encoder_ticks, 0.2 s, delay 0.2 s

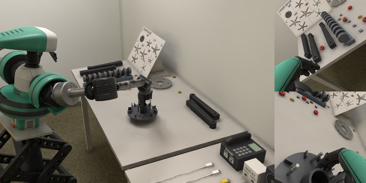R joints -30 116 29 101 129 -38 -36, 549 -290 84, -1 1 -100, 69 72 0, 44, tips 15 16 124, 24 75 125, 6 75 126, -10 42 56, -22 42 51. L joints 104 124 -76 124 107 -66 -15, 354 464 181, 1 1 -100, -97 25 -1, 96, tips 15 12 123, 21 -106 124, 4 -106 125, -13 -107 122, -28 -104 102. Torso joints 167. Base. Camera -424 -1433 954, 56 69 -46, 76 -65 -3
1705,3373,2378,3194,3517,1617,1637,44,15,16,124,24,75,125,6,75,126,-10,42,56,-22,42,51,3228,3462,1184,3460,3261,1299,1880,96,15,12,123,21,-106,124,4,-106,125,-13,-107,122,-28,-104,102,167,0,0,2048

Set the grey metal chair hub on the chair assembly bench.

1805,3451,2234,3237,3447,1747,1893,29,17,46,117,22,60,122,5,60,121,-10,42,56,-21,41,52,3231,3467,1187,3461,3266,1296,1877,96,15,12,123,21,-106,124,4,-106,125,-13,-107,122,-28,-104,102,165,0,0,2048
